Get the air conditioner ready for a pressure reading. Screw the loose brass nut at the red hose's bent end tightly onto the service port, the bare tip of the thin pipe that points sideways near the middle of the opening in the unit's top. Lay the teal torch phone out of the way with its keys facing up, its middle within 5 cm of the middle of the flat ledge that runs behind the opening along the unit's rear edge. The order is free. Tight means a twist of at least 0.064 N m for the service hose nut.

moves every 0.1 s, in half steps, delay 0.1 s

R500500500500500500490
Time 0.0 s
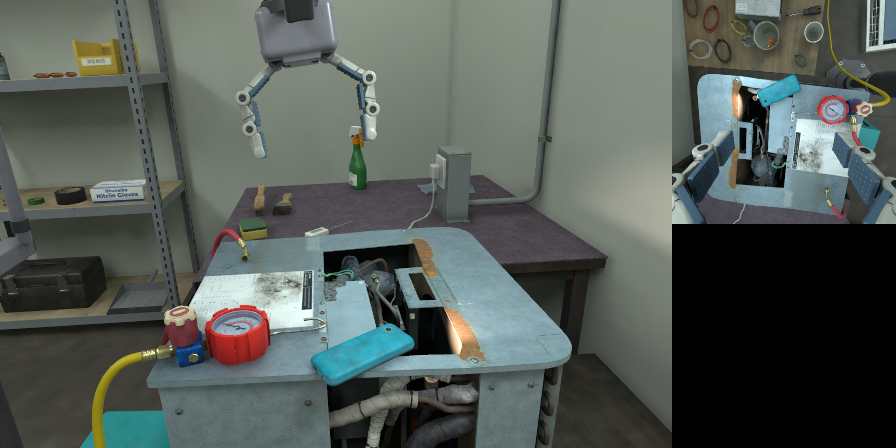C519 R496520374512599488401510488106

R495504509501510498500
R489512519503528499482
R478524536505552499500
R468534553508574495489
R462540563509588493500
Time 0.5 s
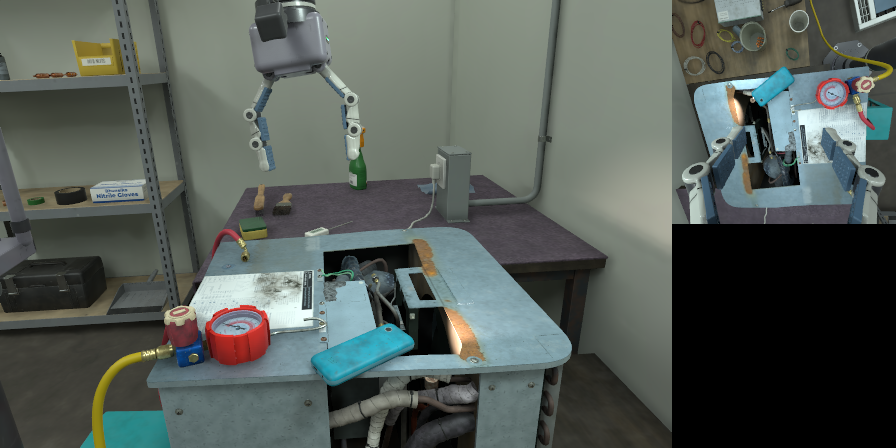C519 R491525381509599488404512525076

R460540567510594495490
R460540567510594495500
R461542565510594495490
R462542568512594496500
R462540568512594496492
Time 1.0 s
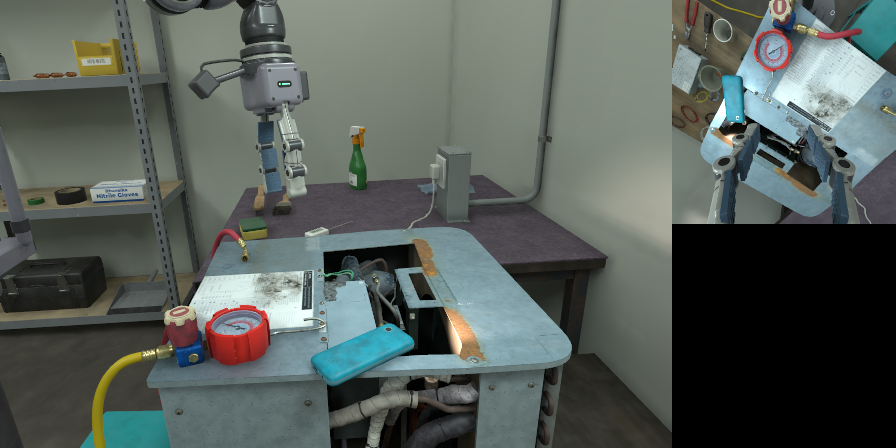C519 R480536400505599491460510591056

R461540565510594495500
R460542567510596495497
R460544571509594496500
R459544573508592498497
R455546575507592500500
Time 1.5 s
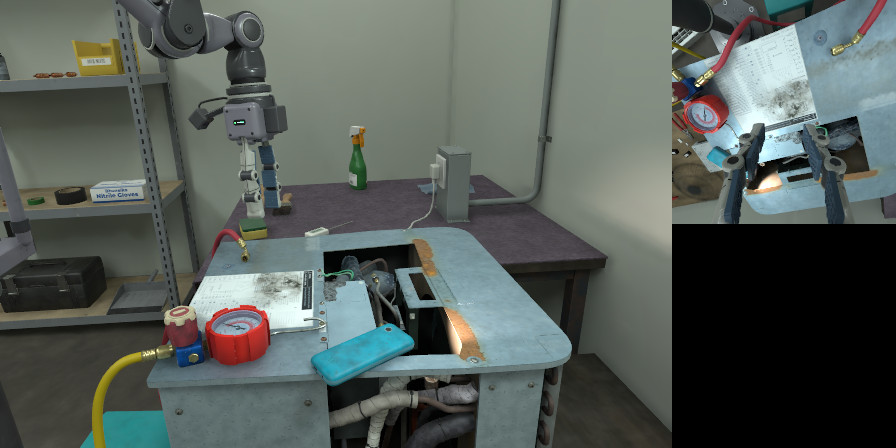C519 R469548419504600495545503589042

R454548577506590501500
R455548578506590501500
R455548578506588501500
R460540567506574501500
R471530548504556500497
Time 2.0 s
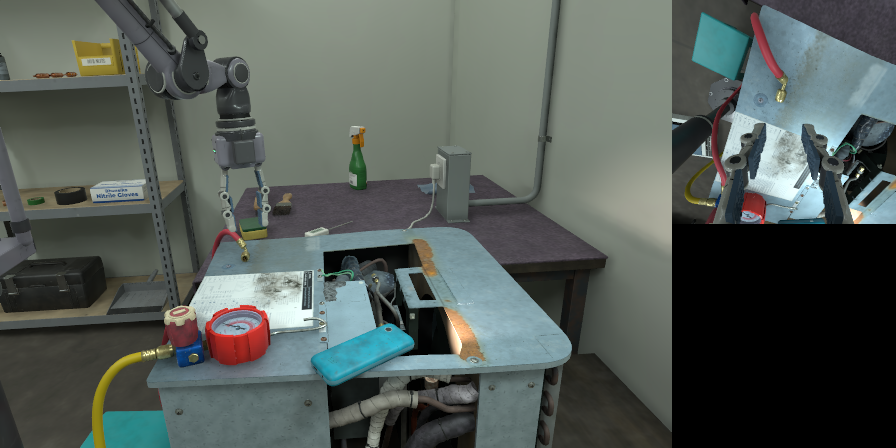C519 R457561440500600499596500529042

R485516526503532499500
R494506510502512501500
hold
hold
R501498498500500500500
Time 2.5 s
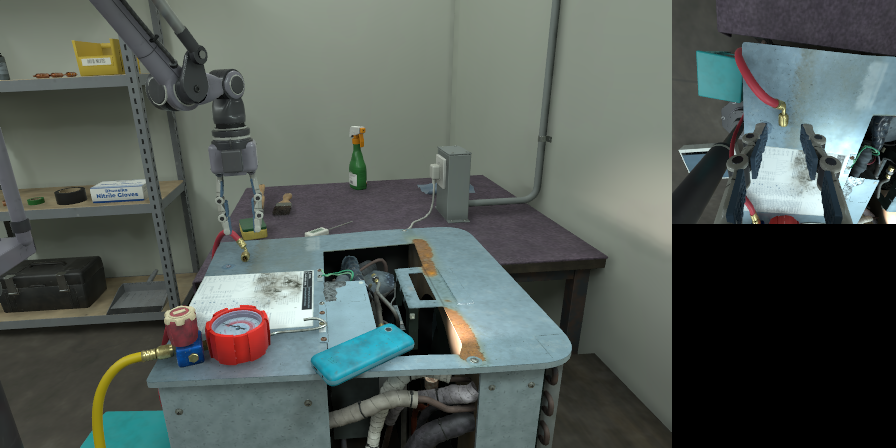C519 R455563444500600500599500515039

hold
R500500500
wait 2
R500502500500500500494
R500512500
R501524498500500500496
R499536497
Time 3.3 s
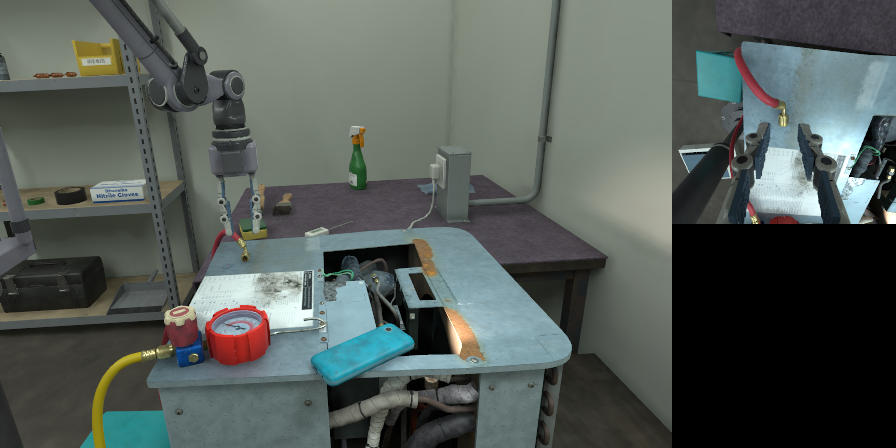C519 R455565444500600500599500515031

R498544499
R500540500
R500532500
R500522500
R500514500
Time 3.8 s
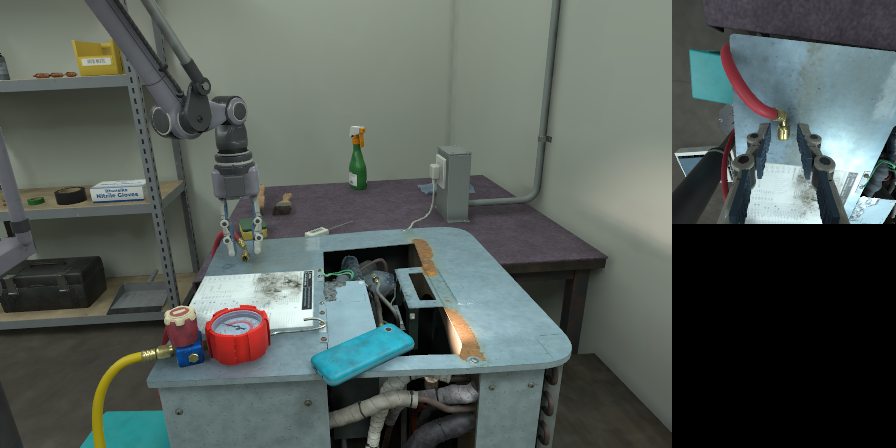C519 R455575443500600500599500515031

R500506500
R500502500
R500500500500502500479
hold
R500500500500500500500
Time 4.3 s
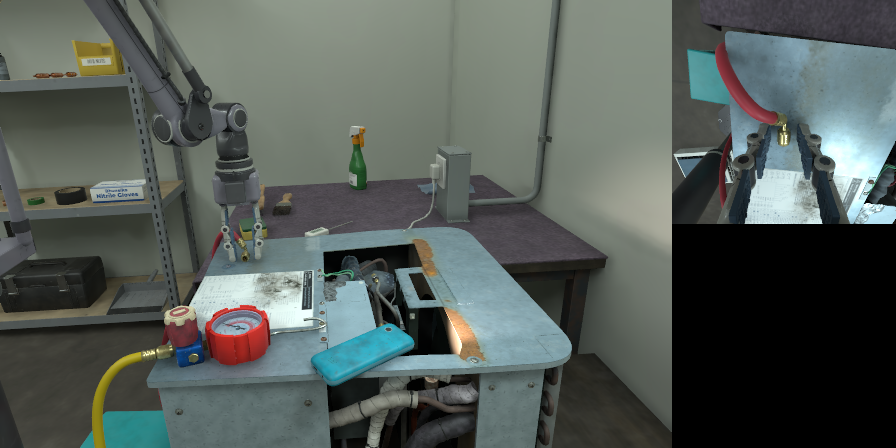C519 R455577443500600500599500514020

hold
hold
hold
R505490499
R513478498
R526466495501502503500
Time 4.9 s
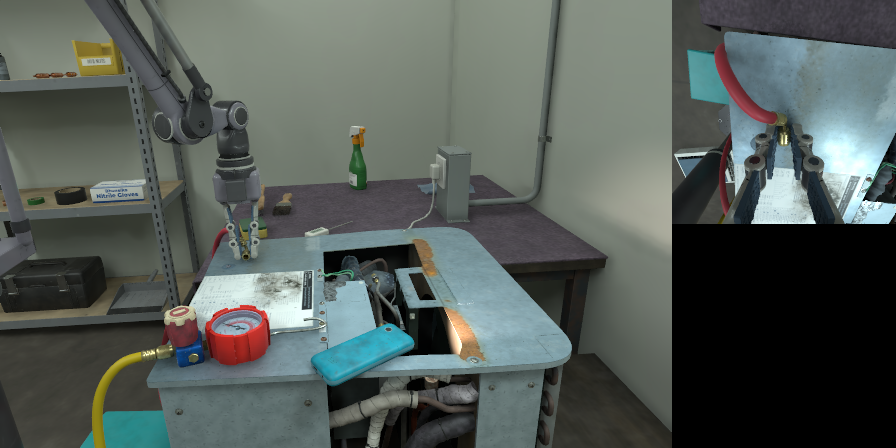C519 R456574443500600500599500515015

R545460492504504505500
R570466488507506511500
R589478483508508514500
R602488482509506517500
R605494481510502518500
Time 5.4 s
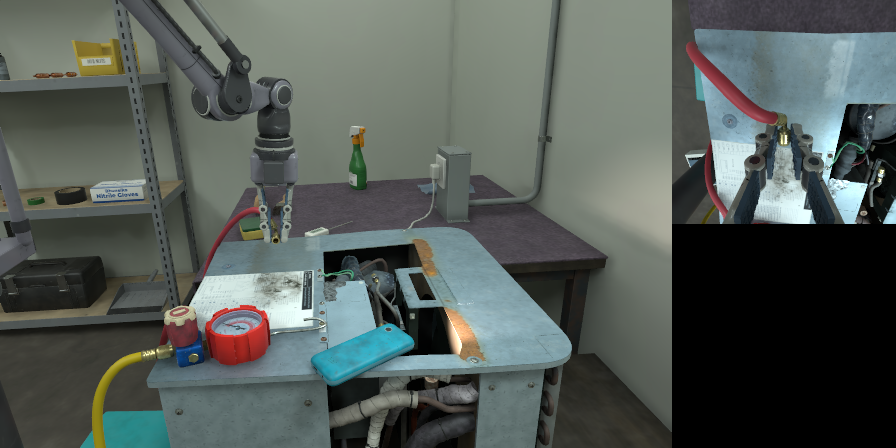C519 R476567439489599506599511510015

R605500481510500518500
R605502481510500518500
R598506484511498516500
R591512485511498513500
R578518486510496511500
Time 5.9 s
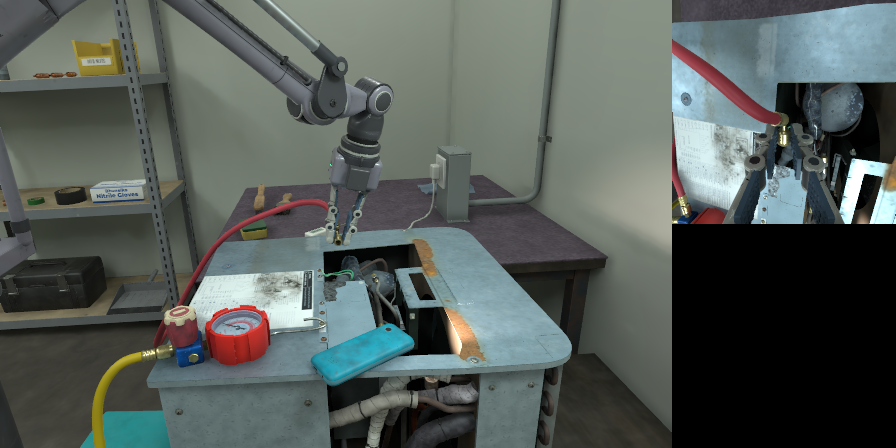C519 R504568434472595516596526513015

R561524488508496510500
R538532490506498506500
R517536491502498504500
R506532494
R502522497
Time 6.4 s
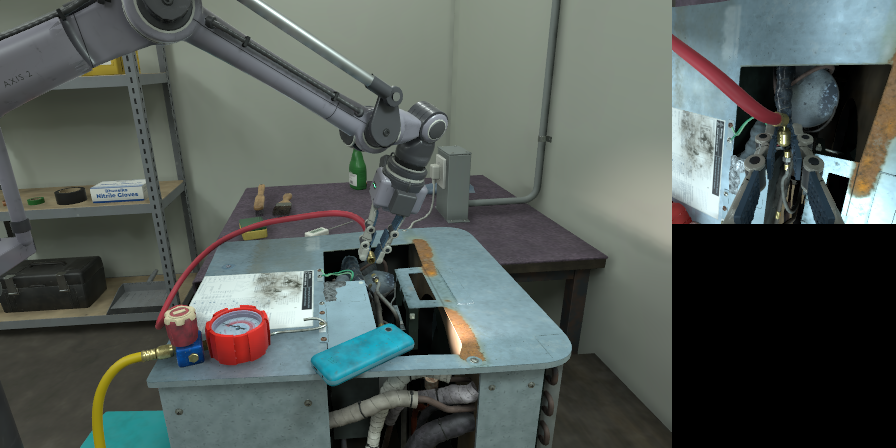C519 R513576431466592520594531517015

R499512497
hold
hold
hold
R503502495500500504500
R503504490499500509500
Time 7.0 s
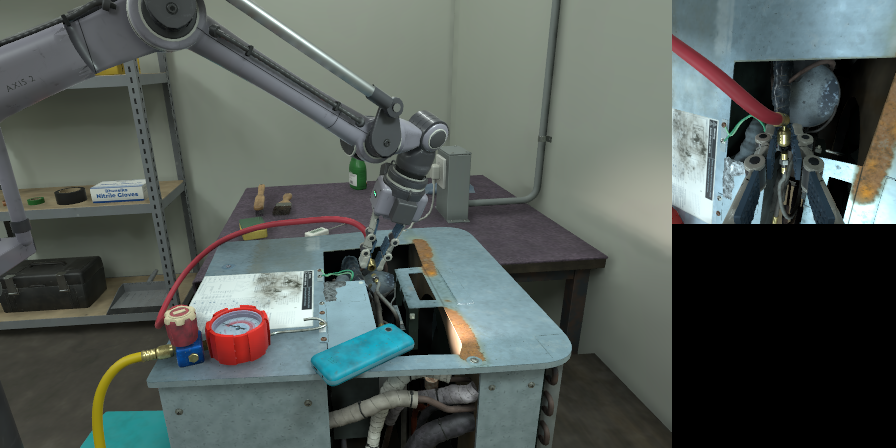C519 R514578430465592519593532517015

R505504487499502509500
R505504487498502508500
R503502488499500506500
R501502491
R501502494
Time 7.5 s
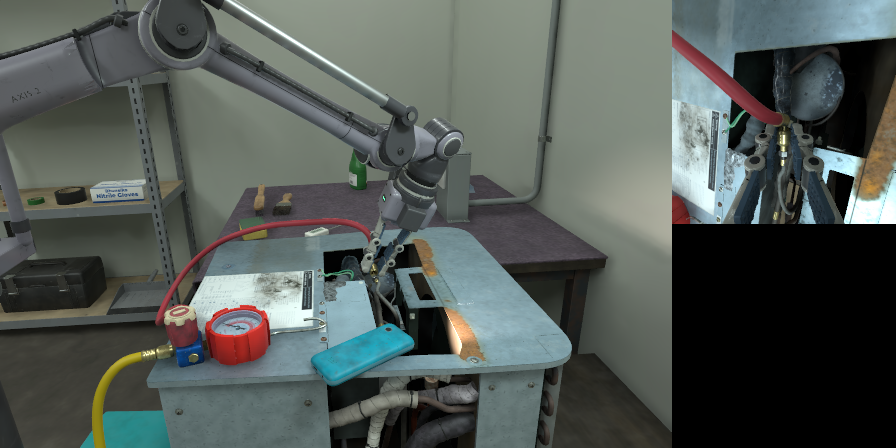C519 R514579427459589519591538517015

R500502496
hold
R499504497
hold
R499506497
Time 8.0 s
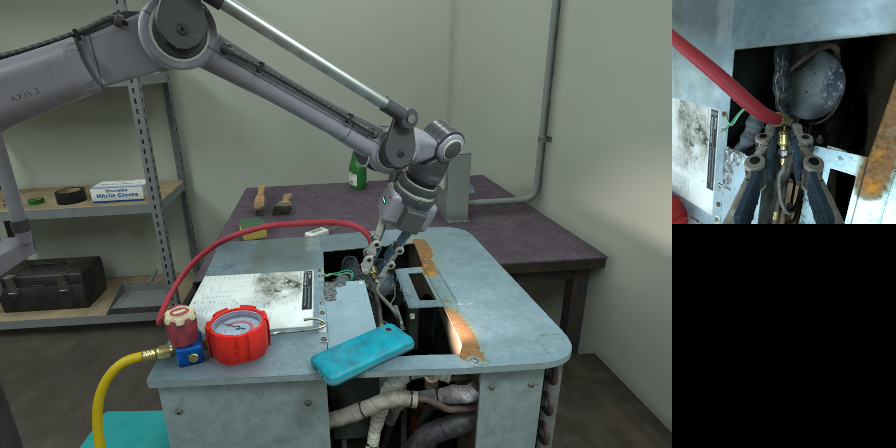C519 R514580427460589519591538517015

R499506497498500499500
R499506497494498499500
R498506499486496496500
R497506501480492495500
R497506501477490496500
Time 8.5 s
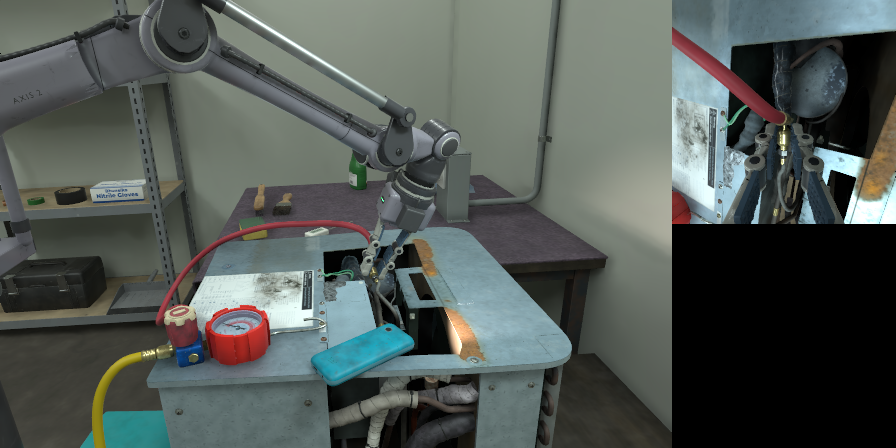C519 R514580427461592510591537517015

R498506499477492496500
R500504500481494496500
R500502500486494496500
R501500498
hold
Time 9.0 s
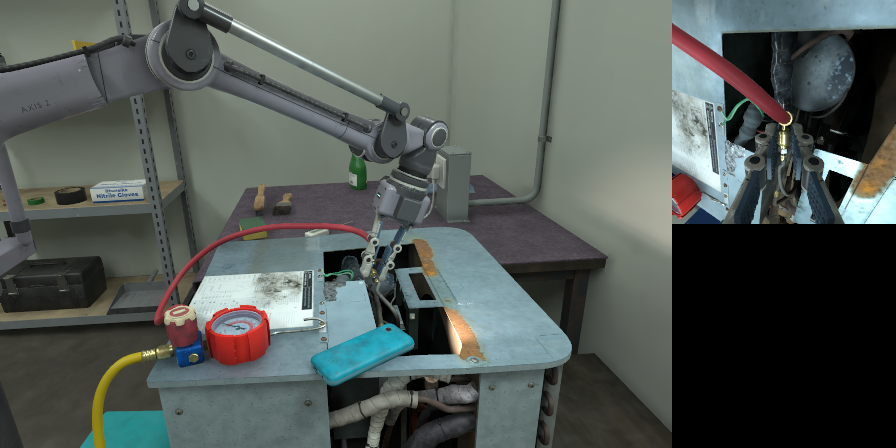C519 R514581427463593493591537517015

R501500498
hold
hold
R501500498500500493500
R499500497502500485500
R497500498504500474500
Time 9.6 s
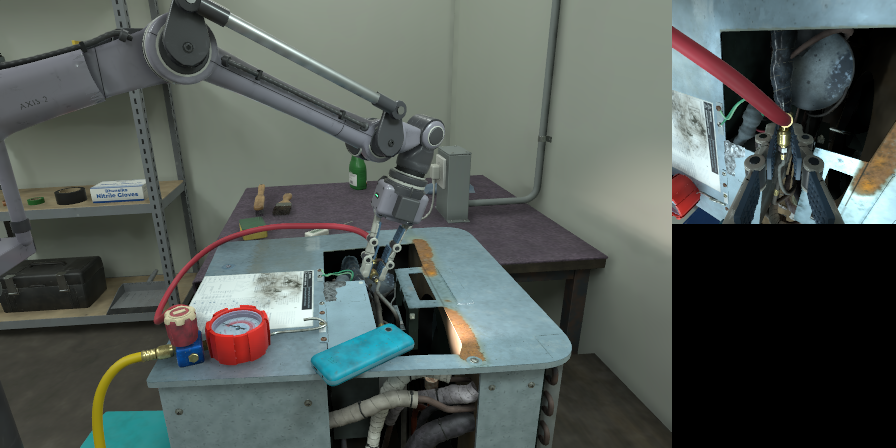C519 R514580427468595495593532517015

R497500498506500466500
R495500497508500460500
R495500497508500456500
R495502497507500453500
R495502497507500453500
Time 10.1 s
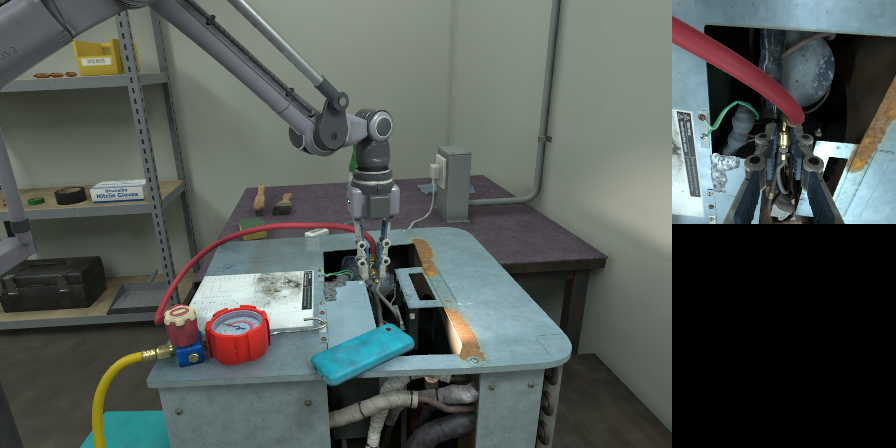C519 R513580426507600502598492518015

R495500497508500460500
R495500497507500465500
R498500496505500473500
R498500496501500482500
R497500501501500491500
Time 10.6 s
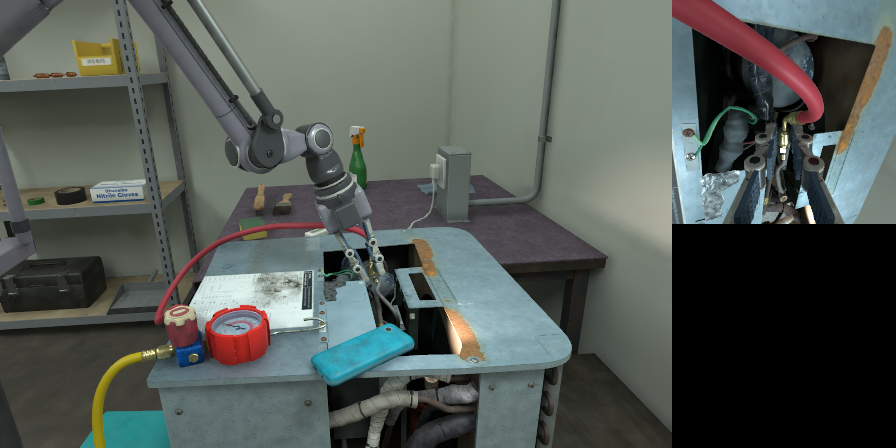C519 R512581426537592507591462517015

R498500503
hold
hold
R499500502500500500510
R500500500501500503509
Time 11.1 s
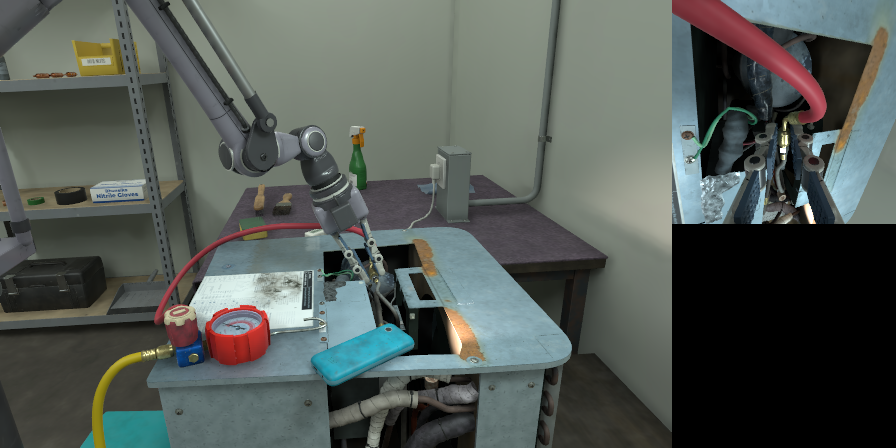C519 R512581426539592507590461517015

R500500500498500515500
R503498499493500531500
R506500501489500549500
R509500501486500562500
R508500502488500567500
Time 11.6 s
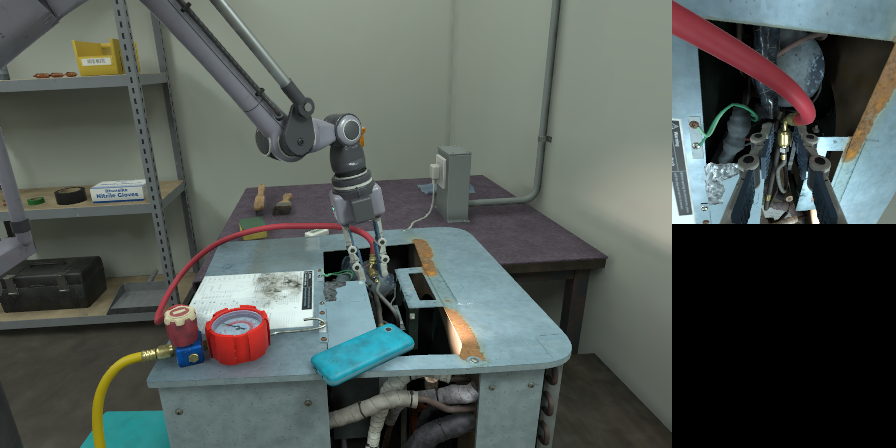C519 R513580426505600500598495518024

R508500502489500566500
R506500501490500552500
R503500499494500538486
R500500500497500512500
R498500499502500485500
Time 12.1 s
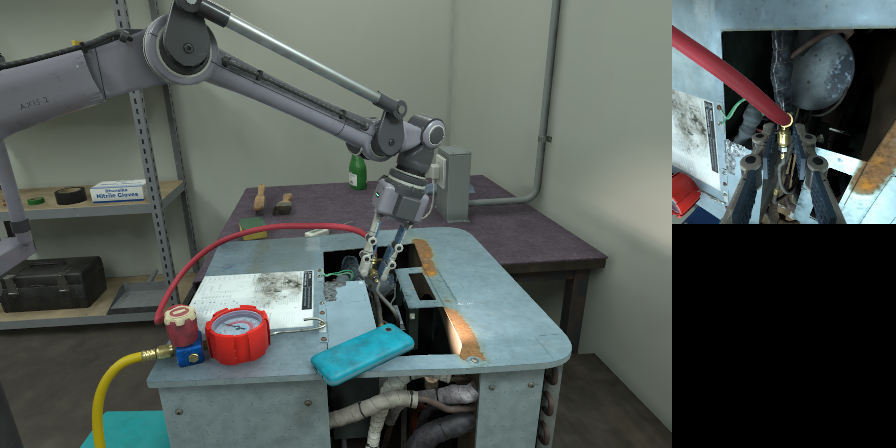C519 R514580427465593493592536517015

R496500500507500465500
R496502500510500452500
R494502499511500443500
R494502499512500437500
R494504499512500442500
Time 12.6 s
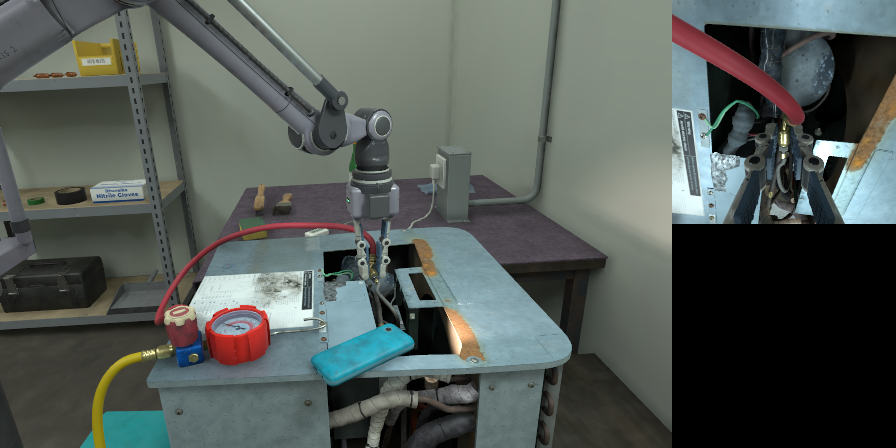C519 R512580426511599502598489518015

R494502499510500448500
R496502500508500460500
R497502501505500473510
R500500500501500498509
R503500499495500527500
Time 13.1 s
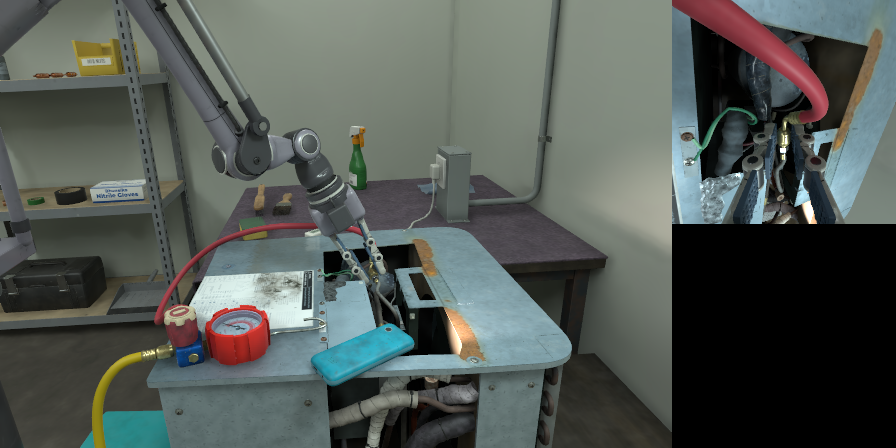C519 R511580426541591508589458517024

R505500499490502552500
R508500502486502566500
R508500502486500571500
R508498502487500569500
R506498501489500561500
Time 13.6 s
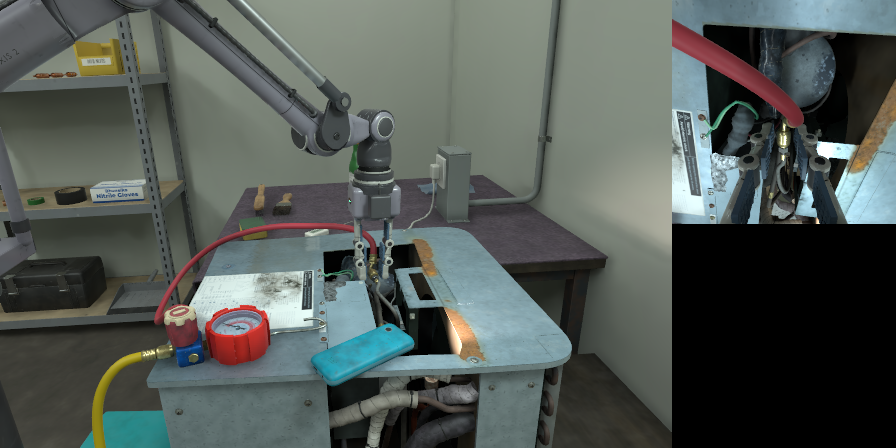C519 R513580427484599497597517518024

R504500500491500546486
R501502498498500520500
R497502501503500490500
R496502500505500468500
R494502499509500454500
